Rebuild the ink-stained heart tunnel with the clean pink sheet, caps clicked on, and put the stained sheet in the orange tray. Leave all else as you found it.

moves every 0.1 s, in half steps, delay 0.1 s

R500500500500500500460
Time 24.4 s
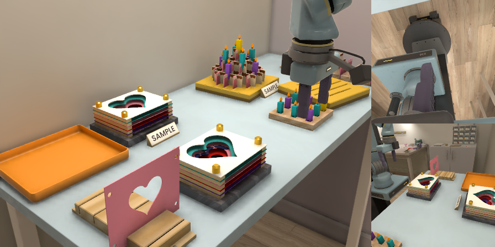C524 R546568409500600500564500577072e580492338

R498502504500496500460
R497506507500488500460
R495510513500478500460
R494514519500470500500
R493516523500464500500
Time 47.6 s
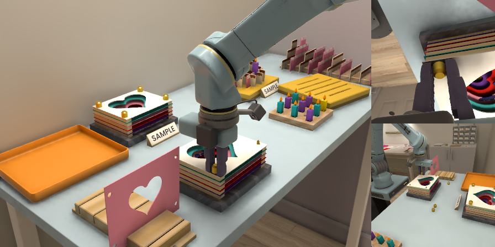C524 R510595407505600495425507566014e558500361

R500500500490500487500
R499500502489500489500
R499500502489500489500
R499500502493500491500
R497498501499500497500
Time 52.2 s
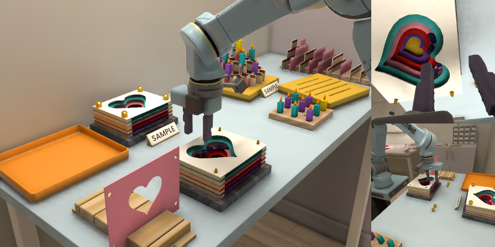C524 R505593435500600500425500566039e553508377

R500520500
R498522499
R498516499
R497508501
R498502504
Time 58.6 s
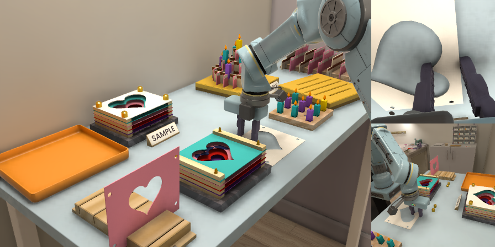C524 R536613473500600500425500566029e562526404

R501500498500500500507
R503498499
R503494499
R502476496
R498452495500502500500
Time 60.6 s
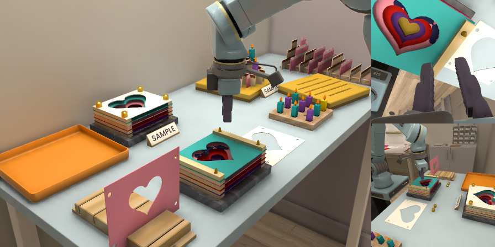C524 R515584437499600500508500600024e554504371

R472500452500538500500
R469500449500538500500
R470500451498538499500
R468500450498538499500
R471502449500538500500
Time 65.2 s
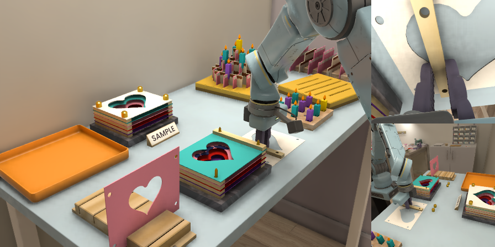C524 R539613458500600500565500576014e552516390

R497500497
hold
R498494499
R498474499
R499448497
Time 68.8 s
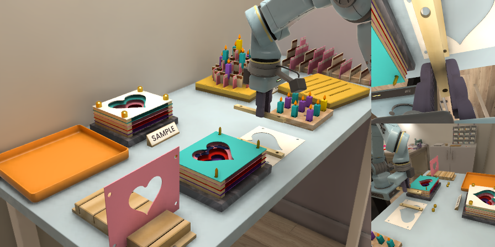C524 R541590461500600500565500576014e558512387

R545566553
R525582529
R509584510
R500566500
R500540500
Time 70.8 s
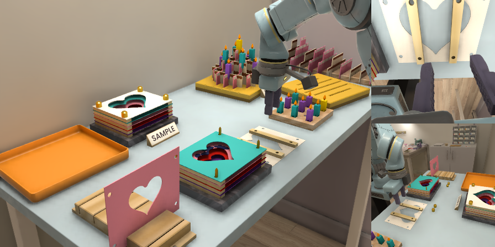C524 R542589464500600500545500590045e559512387

R463482470500462500500
R464486472500462500500
R466492473498462499500
R466494471498462499500
R466496471500462500500
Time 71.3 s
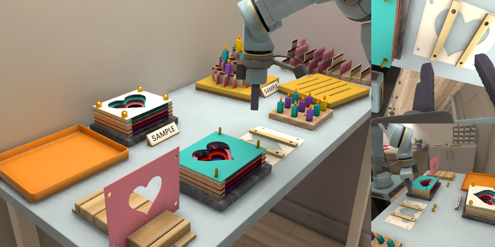C524 R532585456500600499510501600045e558509382

R466498473502462501500
R467500474500464500500
R466500471500462500500
R465500470499462502500
R466500473499464502500
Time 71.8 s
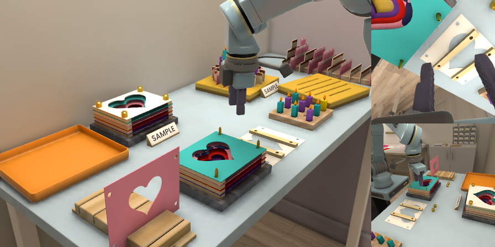C524 R522585448500600500473500596045e557507378

R466500473500464500500
R465500470500462500500
R465500470500462500500
R465502470500462500500
R465512470500464500500
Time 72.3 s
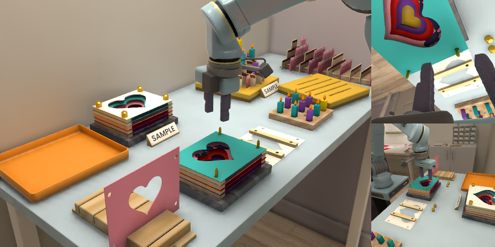C524 R513585440500600500441500581045e556506376

R466522473500468500500
R473534481500476500500
R486540488500486500500
R495526496
hold
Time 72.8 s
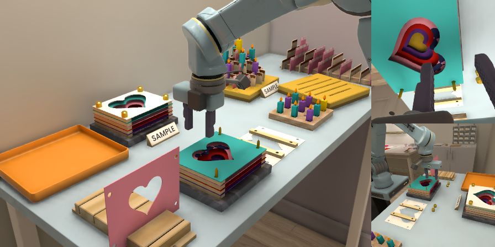C524 R506592435500600500424500565045e554507377

hold
hold
R500500500
R500512500
R500530500
R502536501
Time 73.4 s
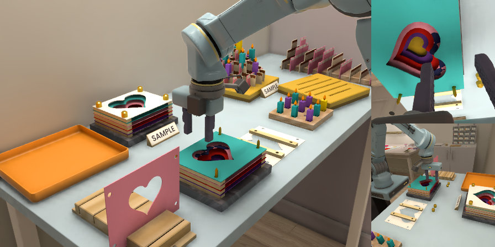C524 R506594435500600500424500566045e553508378

R500526500
R500516500
R497506501
hold
hold
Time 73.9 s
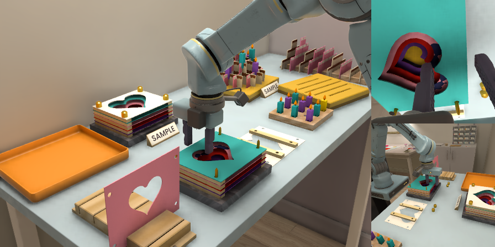C524 R506600435500600500425500566045e552509379

R499500502500500500485
hold
R500500500
hold
hold
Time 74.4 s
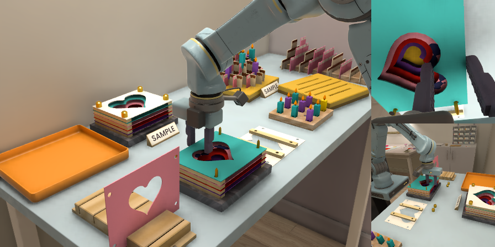C524 R506600435500600500425500566035e552509379

hold
R500500500500500500490
hold
hold
hold
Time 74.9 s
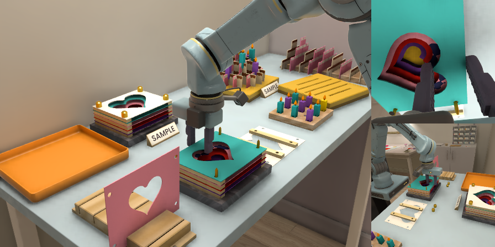C524 R506599435500600500425500566035e552509379

hold
hold
R500498500497500497500
R502496501494500493500
R500496500494500493500
R501496498494500493500
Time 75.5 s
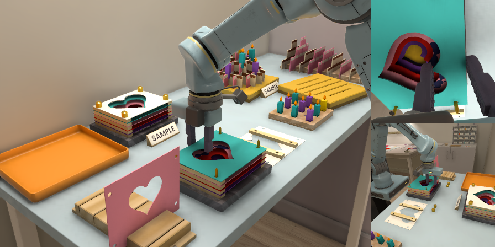C524 R506599435504600497425505566035e551510380

R501494498494500493500
R502492501494500493500
R499492502
R498492499
R498490499
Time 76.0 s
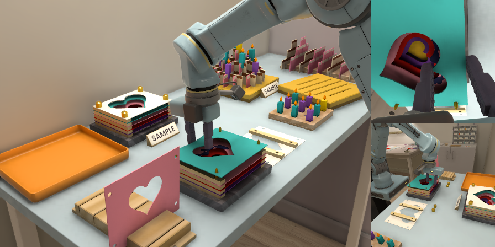C524 R506597435508599493425511565035e550511381

R500490500
R500490500
R500488500
R500484500
R502484501
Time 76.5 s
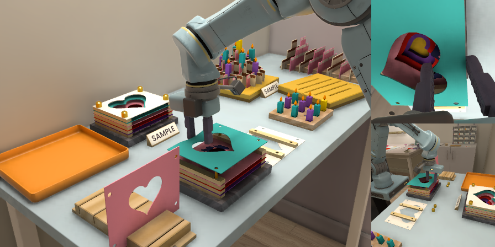C524 R506593435508599493425511565035e550510380

R502488501
R500496500
hold
hold
R508488512
R522476526
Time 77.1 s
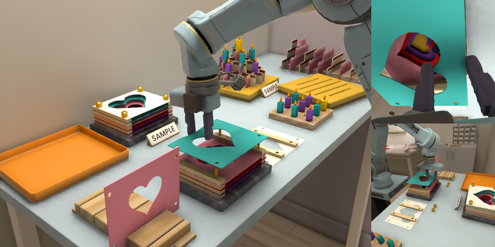C524 R506592435508599493425511565035e551510380

R544480550
R561494572
R571502585
R571502585
R572506583
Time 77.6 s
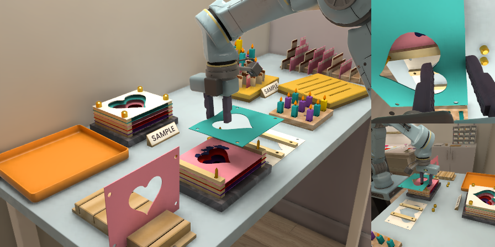C524 R521589452508599493425511565035e556514389

R570514583
R561538572
R549562559
R528580533
R511584511
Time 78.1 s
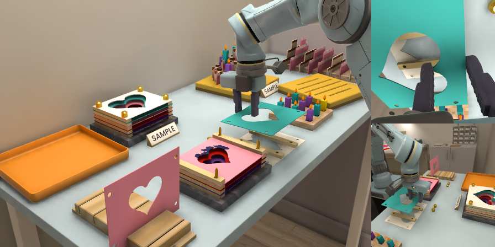C524 R537599472508599493425511565035e561524403

R500566500
R498538499
R499518497
hold
hold
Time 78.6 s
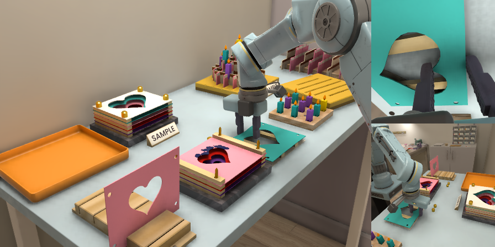C524 R537611472507600493425510565035e561527405

hold
R501502498498500499510
R503500499498500499507
R503500497
R501494498
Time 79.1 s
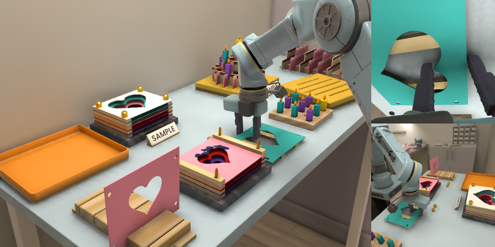C524 R538611472507599493425510565042e561527405

R499474497
R498450495500504500500
R491426485500512500500
R483412474501518498482
R475418462503528499500
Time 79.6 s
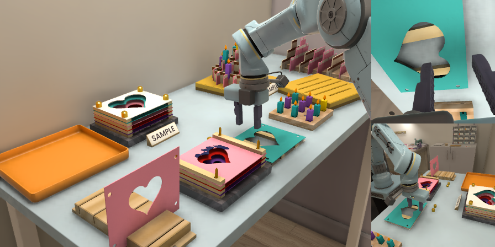C524 R536599469507599492429510570042e561521399

R470436451502536501500
R468460450502538501500
R467474450503538499500
R468486450503538499500
R468492450502536501500
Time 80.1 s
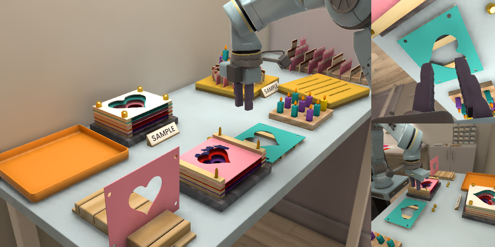C524 R528585456505600493456508589024e558512387

R469496453502538501500e484480459
R471498454503538499500
R469500453503538499500
R469498453504538502500
R469500453504536502500
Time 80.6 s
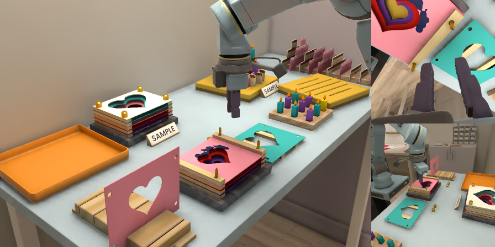C524 R520585443503600494491506599024e554507376

R469500453503538499500
R469500453503538499500
R469500453502538501500
R470500451502538501500
R469500453503538499500
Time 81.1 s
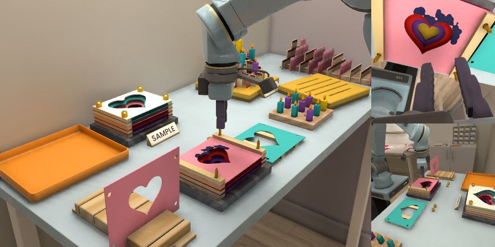C524 R511584430501600496527503596024e553503367

R468500450503538499500
R468500450502536501500
R467510450502538501500
R469524453503534499500
R479534468502524501500
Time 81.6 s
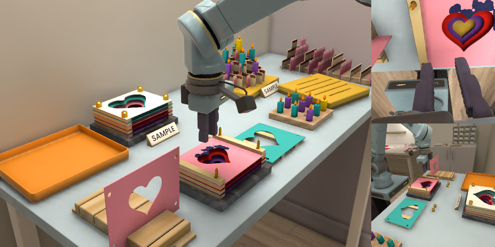C524 R502586417500600499559501581024e550501359

R490538483500512500500
R498526495500504500500
R499510497
hold
hold
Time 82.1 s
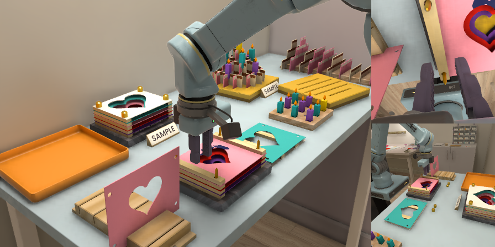C524 R500593413500600500565500576024e548502359

R500510500
R500522500
R499526502
R499522502
R500520500
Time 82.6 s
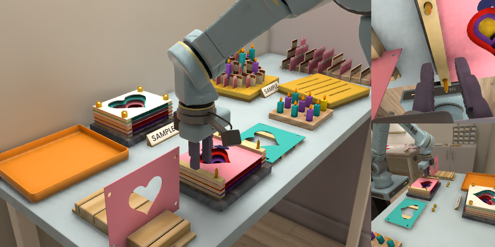C524 R500597413500600499565500576024e546503361

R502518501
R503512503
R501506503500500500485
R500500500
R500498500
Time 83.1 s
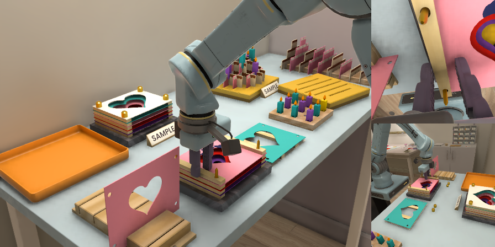C524 R501600413500600499565501576020e546504362

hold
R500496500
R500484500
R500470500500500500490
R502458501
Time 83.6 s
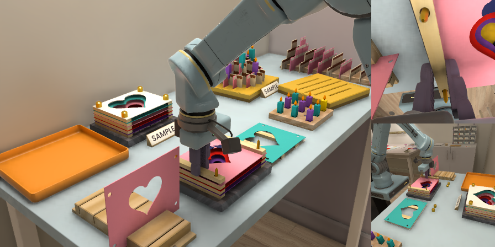C524 R501598413500600499565500576014e547503360

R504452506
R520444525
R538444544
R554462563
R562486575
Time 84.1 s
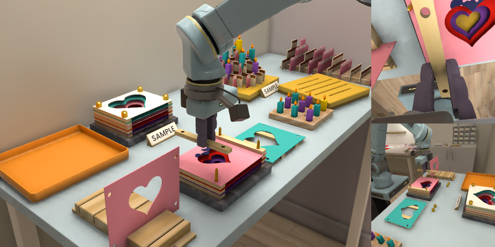C524 R507584420500600500565501576014e553501361

R566498581
R567500579
R569504580
R569508580
R566518577
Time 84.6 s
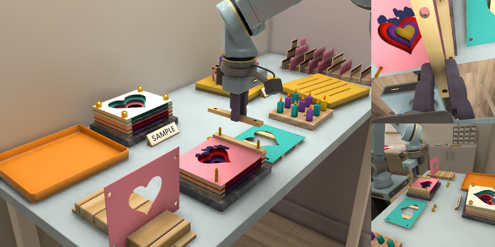C524 R525583442500600499565501576014e555505373

R563532573
R548560558
R532582537
R515588517
R503580503
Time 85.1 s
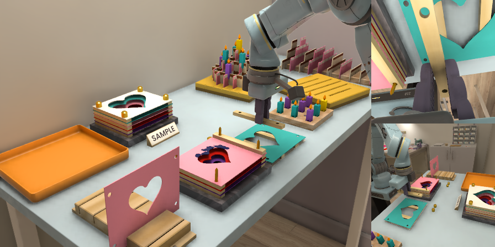C524 R538599458500600499565501576014e556513387

R498560499e482518517
R500538500
R500518500
hold
hold
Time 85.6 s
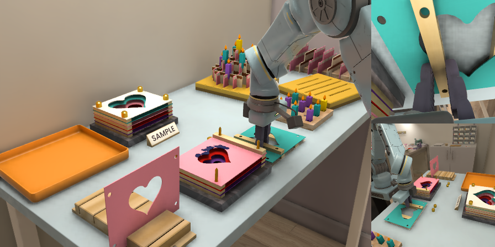C524 R538610458500600500565501576014e553516390

R499500497500500500510
R497500497
hold
R498494499
R499474497
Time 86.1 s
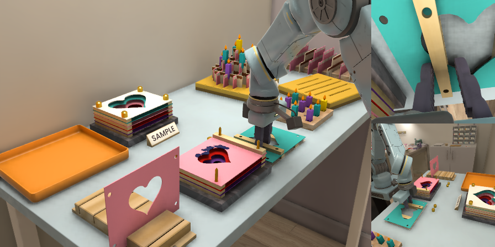C524 R538610457500600500565501576024e553515389

R496448494
R487422484
R474412468
R454434444
R441470428
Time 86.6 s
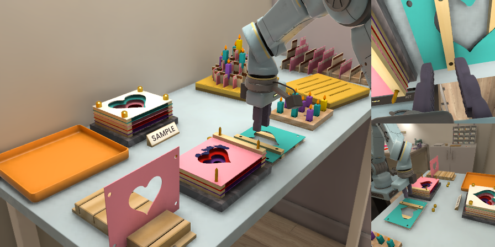C524 R534593452500600500565500576024e555508378

R449500438
R468512461
R483510482
hold
R500500500
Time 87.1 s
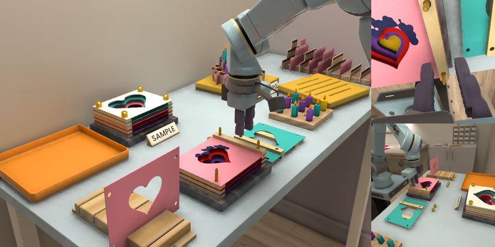C524 R524592440500600500565500576024e553505372

hold
R500502500
R502512501
R502522501
R500526500
R500524500
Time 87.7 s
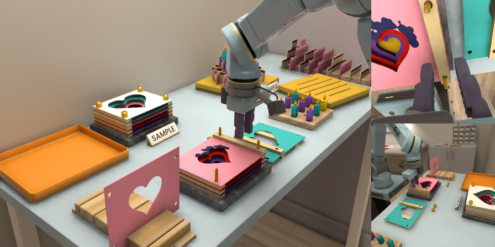C524 R524596440500600500565501576024e552506374

R501520503
R501518503
R501512503
R502504501500500500485
hold
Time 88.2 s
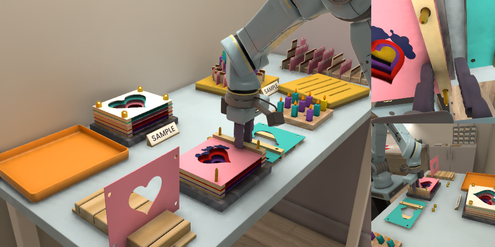C524 R524600441500600500565501576024e551507375

R502498501
hold
R500496500
R500484500
R500470500
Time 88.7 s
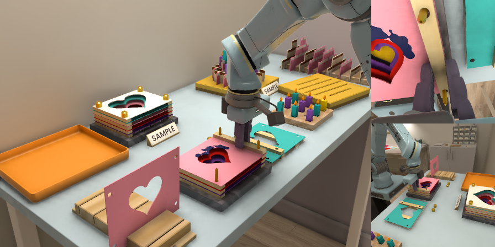C524 R524599441500600500565501576014e552507375

R500458500
R504454506
R523454529
R543462552
R560480570
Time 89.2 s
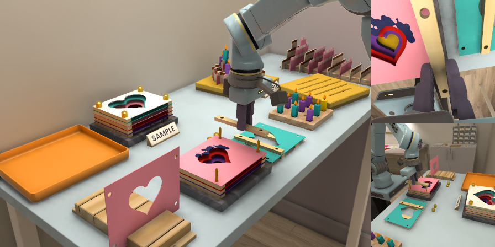C524 R528588445500600500565500576014e555506375

R564498576
R566512581
R565522578
R554546563
R541570549
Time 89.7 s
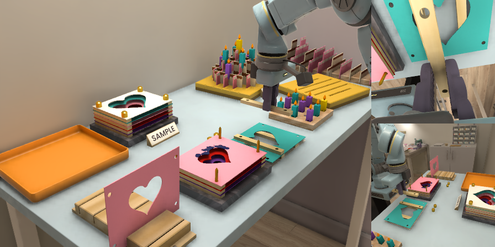C524 R545590466500600499565501576014e559514390

R522584526
R508580507
R501558498
R498536499
R498516499
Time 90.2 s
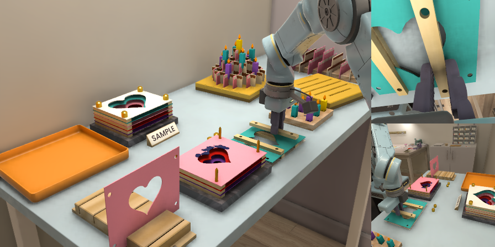C524 R549609470500600499565501576014e558521398

R500506500500502500500
hold
hold
R498500499500500500510
hold
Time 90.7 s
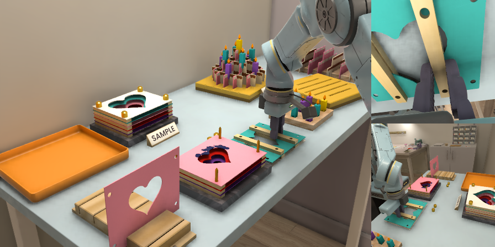C524 R549610470500600500566501575014e558521398

R497500497
R499494497
R496474498
R494454498500504500500
R486430492500512500500
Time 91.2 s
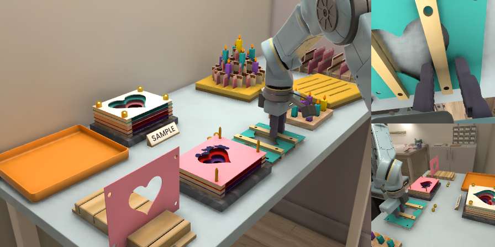C524 R548607470500600500566501575024e558519396

R476414486500522500527
R465424479500530500500
R458446476498534499500
R456464476498538499500e469490470
R458476476500538500500
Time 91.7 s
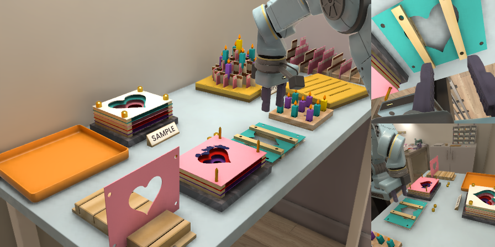C524 R540588465500600500583500556050e554513387

R458486476500536500500
R462490478500536500500
R460494477500538500500
R460496477500538500500
R460498477500538500500
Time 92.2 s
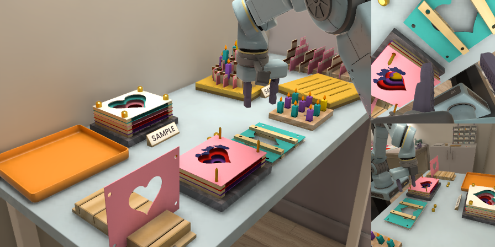C524 R529585459500600500597500523051e547512381

R460500477500538500500
R462500478498536499500
R460502477498536499500
R460500477500538500500
R460500477500536500500
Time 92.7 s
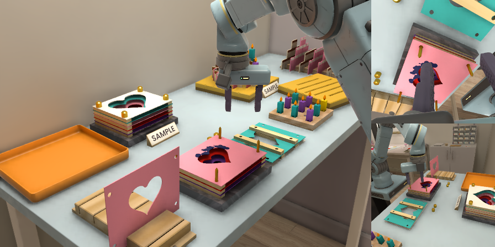C524 R518585452500600500599500487051e540513376

R460500477500536500500
R458502476500538500500
R458500476500538500500
R460502477500536500500
R458512476500536500500
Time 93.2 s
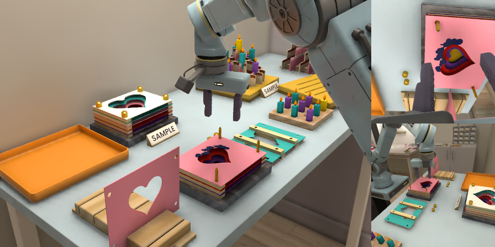C524 R506585446500600500588500453051e533514371

R460524477500534500500
R472534484500524500500
R486538492500512500500
R494526498
hold
